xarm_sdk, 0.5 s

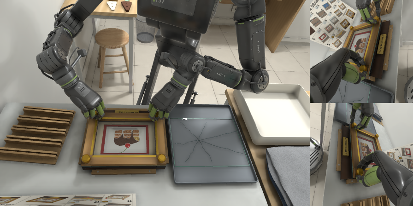R 465 -123 856, -1 -1 -100, 7 100 -1, 17, tips 13 31 124, 24 63 125, 6 63 125, -10 40 64, -21 39 58. L 363 85 856, 0 -1 -100, -91 41 0, 18, tips 16 -32 123, 24 -63 125, 6 -66 124, -10 -41 64, -21 -40 58. Base. Camera 828 210 1452, -64 -20 -75, -39 92 9
right.set_servo_cartesian([464.5, -123.3, 856.2, -179.6, -0.3, 175.9])
right.set_gripper_position(151)
right.move_thumb(13.0, 30.9, 124.0)
right.move_index(23.6, 62.9, 125.1)
right.move_middle(6.0, 63.1, 124.6)
right.move_ring(-10.2, 40.0, 64.2)
right.move_little(-21.2, 39.3, 57.8)
left.set_servo_cartesian([363.3, 84.7, 856.1, -180.0, -0.3, -114.0])
left.set_gripper_position(158)
left.move_thumb(16.3, -31.5, 123.4)
left.move_index(23.8, -63.0, 125.0)
left.move_middle(6.1, -65.7, 124.2)
left.move_ring(-9.6, -40.6, 64.0)
left.move_little(-21.0, -39.5, 57.6)
base.move(0.0, 0.0, 0.0)

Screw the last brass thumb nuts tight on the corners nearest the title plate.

right.set_servo_cartesian([464.9, -122.4, 855.9, -179.5, 0.2, 110.6])
right.set_gripper_position(1)
right.move_thumb(15.8, 48.7, 118.9)
right.move_index(22.7, 55.2, 122.7)
right.move_middle(5.6, 56.6, 121.9)
right.move_ring(-10.1, 40.0, 59.0)
right.move_little(-21.0, 39.8, 54.2)
left.set_servo_cartesian([365.2, 86.8, 856.0, -179.5, -0.2, -179.0])
left.set_gripper_position(26)
left.move_thumb(14.9, -44.9, 119.9)
left.move_index(22.7, -54.3, 123.0)
left.move_middle(6.1, -60.8, 123.0)
left.move_ring(-9.6, -40.5, 59.7)
left.move_little(-20.7, -39.5, 54.1)
base.move(-0.2, 0.2, 0.0)
